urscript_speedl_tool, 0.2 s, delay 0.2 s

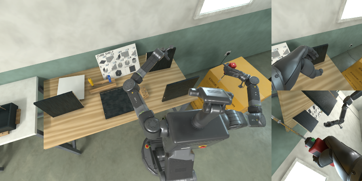R 757 944 800, -10 1 99, -99 3 -10, 0, tips 15 34 121, 21 53 123, 5 41 117, -12 48 119, -28 100 104. L 253 893 867, 58 81 11, 18 1 -98, 46, tips 15 -16 124, 21 -78 125, 4 -78 125, -12 -78 122, -28 -80 110. Base. Camera 2033, -1 86 51, 100 2 0

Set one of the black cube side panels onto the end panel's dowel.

speedl(in_tool([0.000, 0.000, 0.000, 0.00, 0.00, 0.00]), a=5) # right
rq_move(255) # right
set_thumb([0.000, 0.000, 0.000]) # right
set_index([0.000, 0.000, 0.000]) # right
set_middle([0.000, 0.000, 0.000]) # right
set_ring([0.000, 0.000, 0.000]) # right
set_little([0.000, 0.000, 0.000]) # right
speedl(in_tool([-0.010, -0.051, -0.020, 0.01, 0.06, 0.00]), a=5) # left
rq_move(131) # left
set_thumb([0.000, 0.000, 0.000]) # left
set_index([0.000, 0.000, 0.000]) # left
set_middle([0.000, 0.000, 0.000]) # left
set_ring([0.000, 0.000, 0.000]) # left
set_little([0.000, 0.000, 0.000]) # left
set_base([0.000, 0.000, 0.00])
